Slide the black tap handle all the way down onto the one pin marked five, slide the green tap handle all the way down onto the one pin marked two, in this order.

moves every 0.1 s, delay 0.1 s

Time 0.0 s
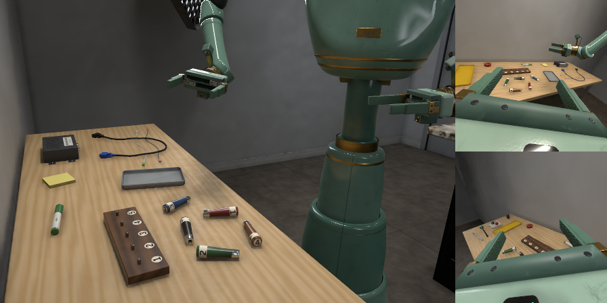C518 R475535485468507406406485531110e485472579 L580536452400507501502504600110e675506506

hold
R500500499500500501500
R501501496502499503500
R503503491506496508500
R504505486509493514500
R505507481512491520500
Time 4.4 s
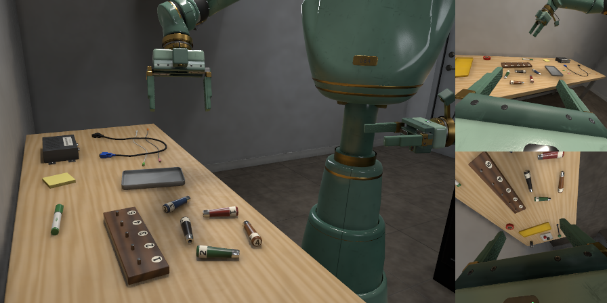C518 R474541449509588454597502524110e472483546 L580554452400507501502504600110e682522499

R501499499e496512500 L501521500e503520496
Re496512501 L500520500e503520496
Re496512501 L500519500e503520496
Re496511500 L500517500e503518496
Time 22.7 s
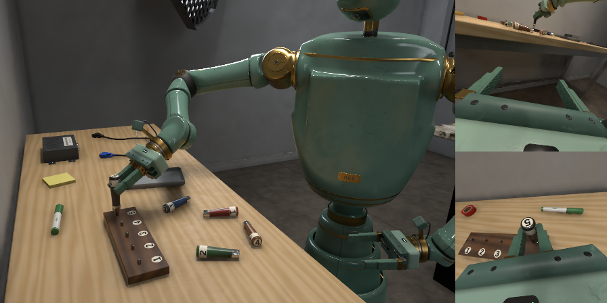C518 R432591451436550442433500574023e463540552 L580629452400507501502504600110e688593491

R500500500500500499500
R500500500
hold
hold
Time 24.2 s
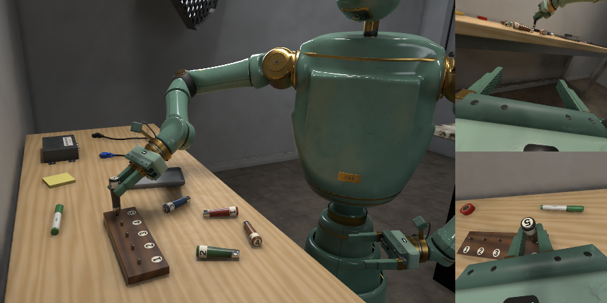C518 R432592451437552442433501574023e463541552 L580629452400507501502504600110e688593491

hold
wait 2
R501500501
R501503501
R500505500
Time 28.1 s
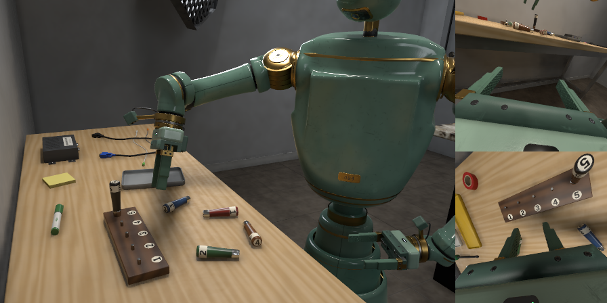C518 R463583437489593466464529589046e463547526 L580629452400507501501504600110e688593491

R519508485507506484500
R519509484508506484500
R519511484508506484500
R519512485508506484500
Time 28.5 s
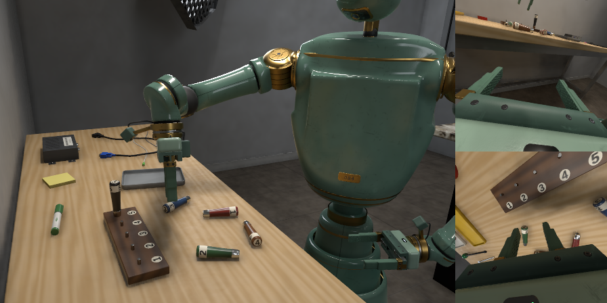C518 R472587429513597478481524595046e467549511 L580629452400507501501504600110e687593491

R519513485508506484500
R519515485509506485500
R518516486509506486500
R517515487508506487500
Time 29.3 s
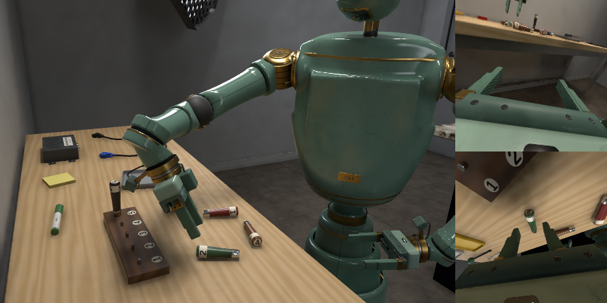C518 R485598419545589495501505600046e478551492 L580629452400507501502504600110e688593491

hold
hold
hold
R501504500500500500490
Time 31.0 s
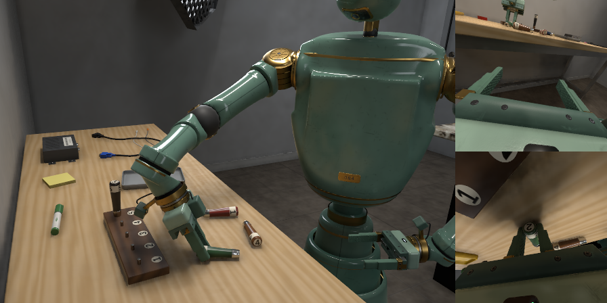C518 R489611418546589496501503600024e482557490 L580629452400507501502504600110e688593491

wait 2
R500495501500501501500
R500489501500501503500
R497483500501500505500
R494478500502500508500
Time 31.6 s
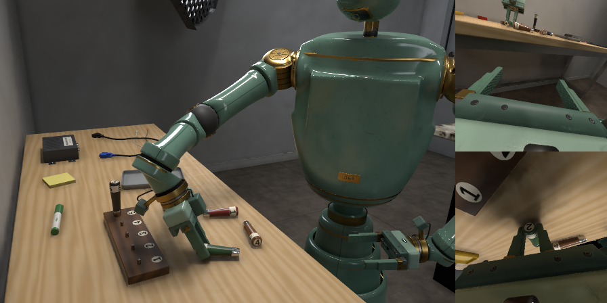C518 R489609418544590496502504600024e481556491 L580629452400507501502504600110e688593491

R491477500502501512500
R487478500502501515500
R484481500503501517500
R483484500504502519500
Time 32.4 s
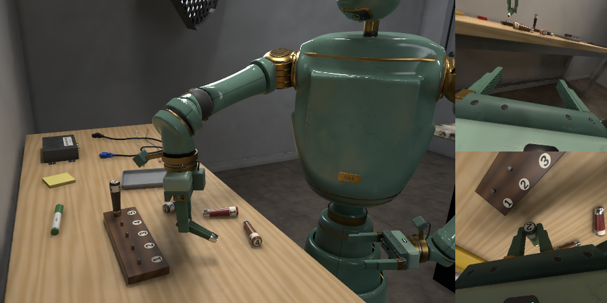C518 R476594418497600502505498600024e477544489 L580629452400507501502504600110e687593491

R482489500502502520500
R482490500502502519500
R482492500502502519500
R482492500502501520500
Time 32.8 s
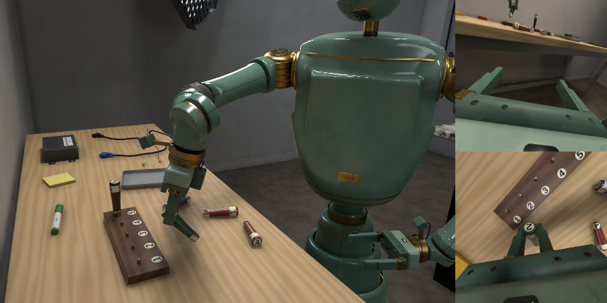C518 R470590417472596504508498600024e478542487 L580629452400507501502504600110e687593491

R483493500502501520500
R483493500502501519500
R482494500502502520500
R483495500502502520500
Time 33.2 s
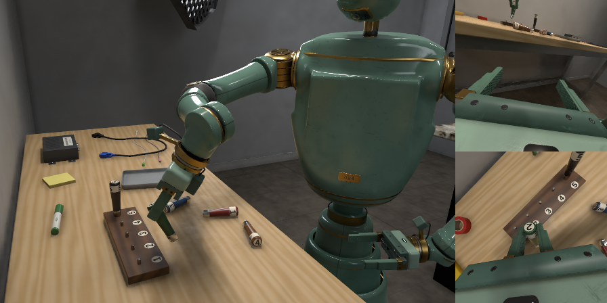C518 R462587417446584507511498599024e480541485 L580629452400507501502504600110e687593491

R483496499502501520500
R483497500501501519500
R486498500501500517500
R488498500501500515500
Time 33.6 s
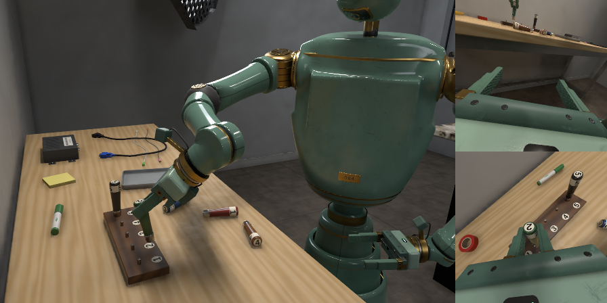C518 R454585416424565510513500599024e483543482 L580629452400507501502504600110e688593491

R492498500501500511500
R495499500500500507500
hold
R499500501500500501500
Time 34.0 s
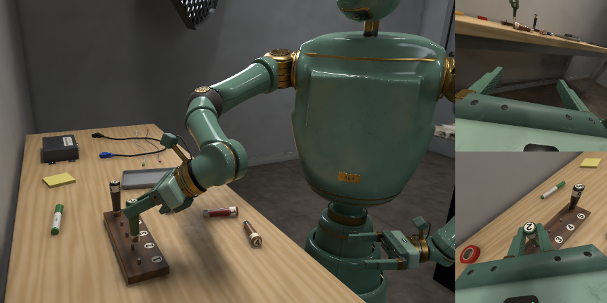C518 R450585416414550510513502599024e484544481 L580629452400507501502504600110e688593491

hold
hold
R499501500
R498503500501500501500
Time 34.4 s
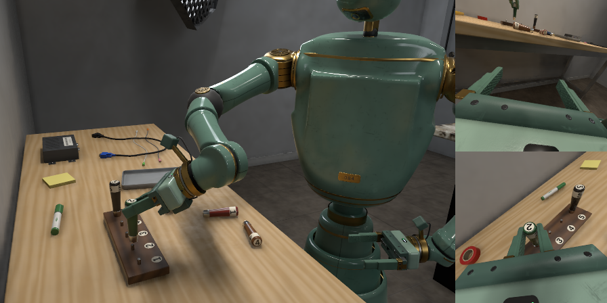C518 R450585416414550511513502599024e484544481 L580629452400507501502504600110e688593491

R498504500
R499504500500500501500
hold
hold
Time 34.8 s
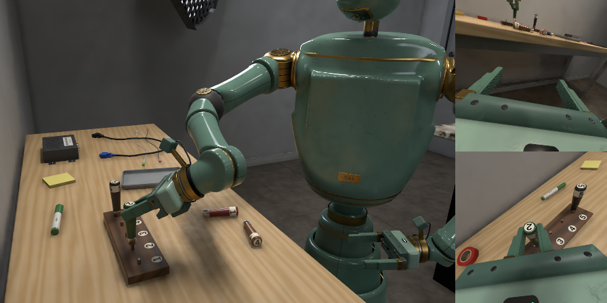C518 R449587416413549511513501599024e485545480 L580629452400507501502504600110e688593491

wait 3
R500499501
hold
hold
R500499500
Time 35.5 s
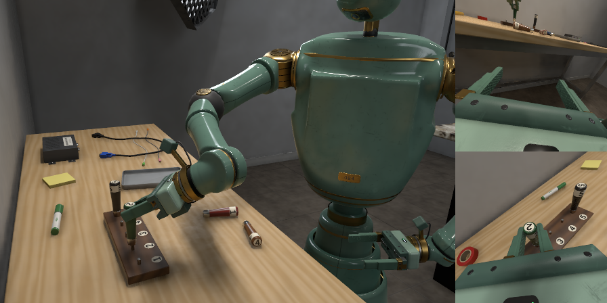C518 R449586416413549511513501599024e485545481 L580629452400507501502504600110e688593491

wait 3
R499500500
hold
R500501501
hold
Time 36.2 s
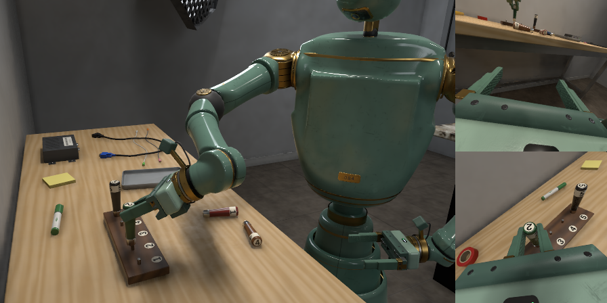C518 R449587416413549511513501599024e485545480 L580629452400507501502504600110e688593491

R500501501
R500502500
R500503500
R500505500
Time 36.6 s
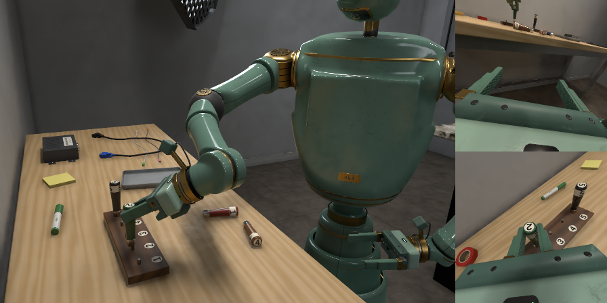C518 R449587416413549511513501599024e485545480 L580629452400507501502504600110e688593491

R500507500
R500500500500500500500
R500500500500500499500
hold
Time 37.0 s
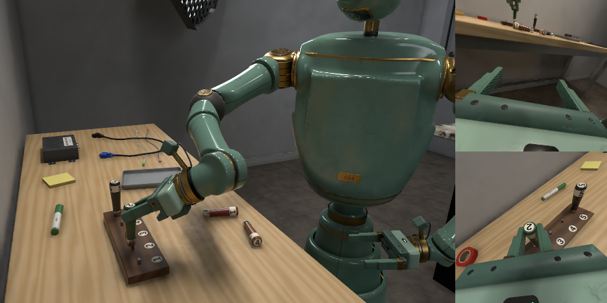C518 R449587416413548511513501599024e485546480 L580629452400507501502503600110e687593491

hold
hold
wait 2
R501498501
R501497501
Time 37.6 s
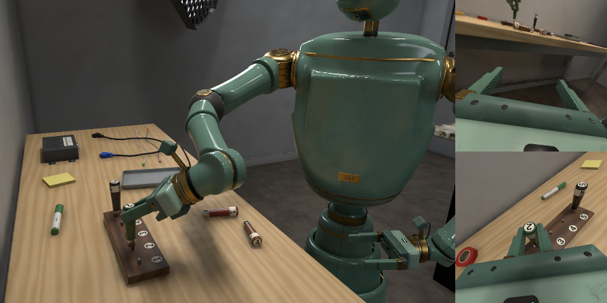C518 R449587416413549511513501599024e485546480 L580629452400507501502504600110e688593491

R501498501
hold
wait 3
R501500500
R501501500
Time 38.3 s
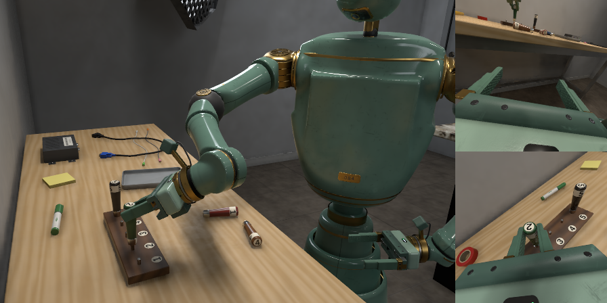C518 R449587416413549511513501599024e485545481 L580629452400507501502504600110e688593491

hold
R500501501
R500501501
R500502501
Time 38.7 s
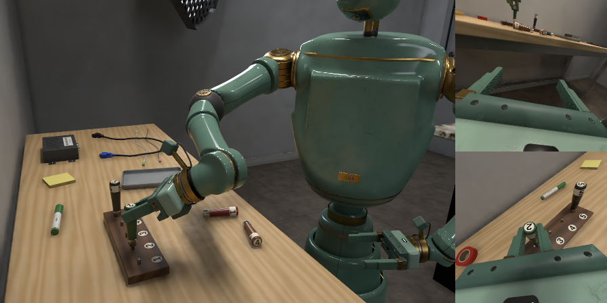C518 R449587416413549511513501599024e485546481 L580629452400507501502504600110e688593491

R500503500
R500504500
R501503500
R501504501
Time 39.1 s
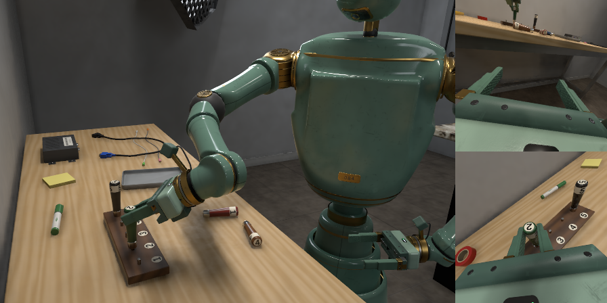C518 R449589416413548511513501599024e486546480 L580629452400507501502504600110e688593491

R500504501
R500504501
R501503500
R501504500
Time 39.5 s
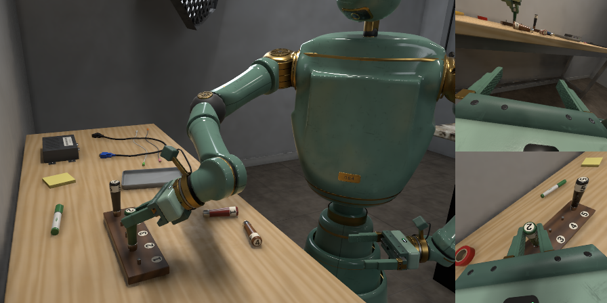C518 R449590416413548511513501599024e486547480 L580629452400507501502504600110e688593491

hold
R500500500500500500500
R500500500500500499500
hold
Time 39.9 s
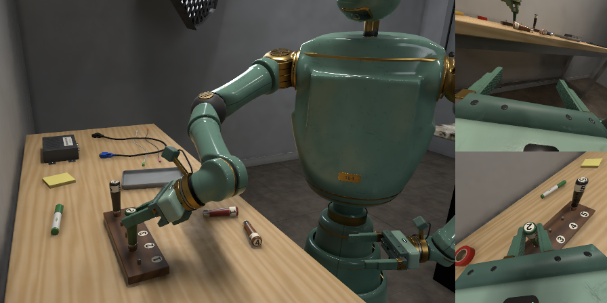C518 R449590416413547511513501599024e486547480 L580629452400507501502504600110e687593491

hold
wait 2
R500500500500500500522
R500500501500500499500
R500500501
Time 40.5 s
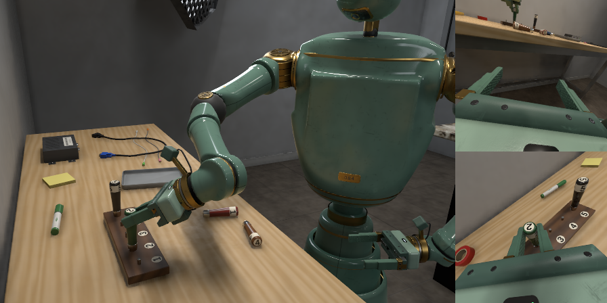C518 R449590416413548511513501599035e486547480 L580629452400507501502504600110e688593491

hold
hold
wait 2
R503498500
R507495499
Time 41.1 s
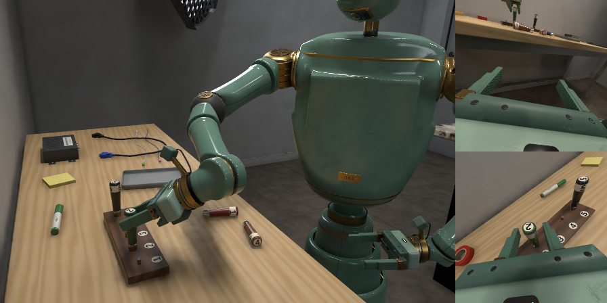C518 R449590416413549511513501599046e486547480 L580629452400507501502504600110e688593491

R513489499
R519482500499500498500
R525475503499500495500
R528468507499501493500e492483502
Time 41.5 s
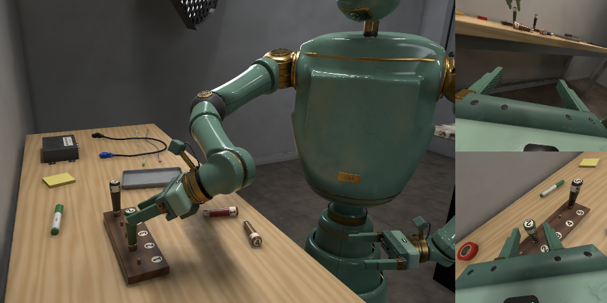C518 R456585416415551510513501599046e485546481 L580629452400507501502504600110e688593491

R527466509499501491500e489467501
R524467511499500490500e487455503
R518474511499501491500e490459504
R512482509500501493500e495470502
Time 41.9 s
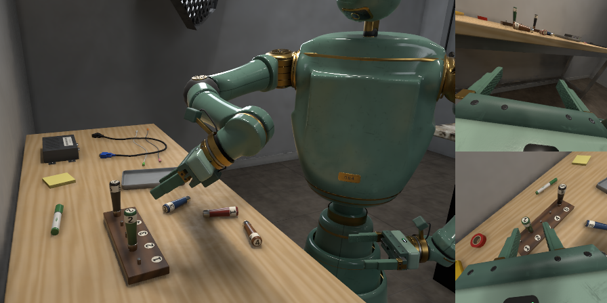C518 R466573420421560509512501599046e481534482 L580629452400507501502504600110e687593491

R506490505500501496500
hold
R501499501
hold
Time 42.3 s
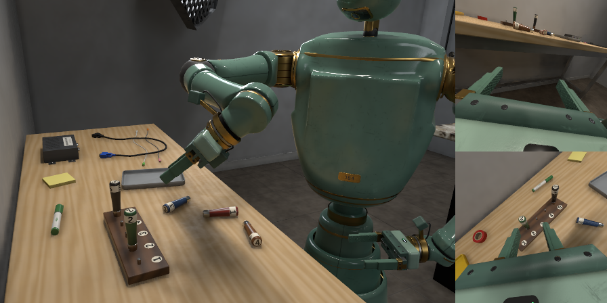C518 R469568422425565509513501599046e479526483 L580629452400507501502504600110e687593491

hold
hold
hold
hold
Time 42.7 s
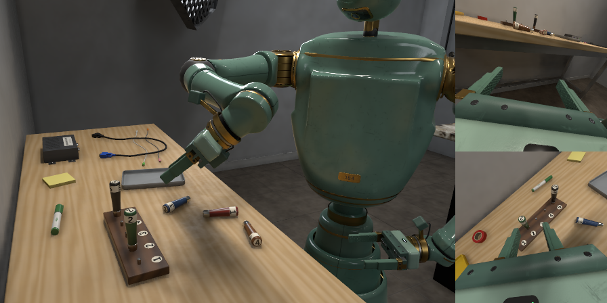C518 R469568422425565510514501599046e480526482 L580629452400507501502504600110e687593491

hold
hold
hold
hold
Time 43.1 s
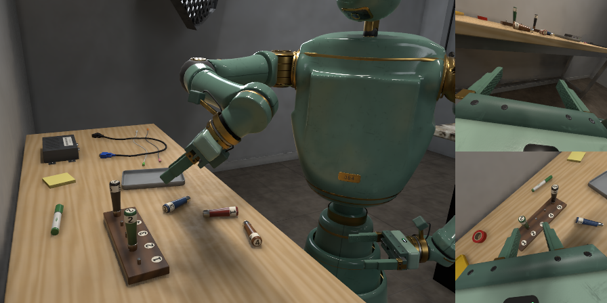C518 R469568422425565510514501599046e480526482 L580629452400507501502504600110e687593491

done
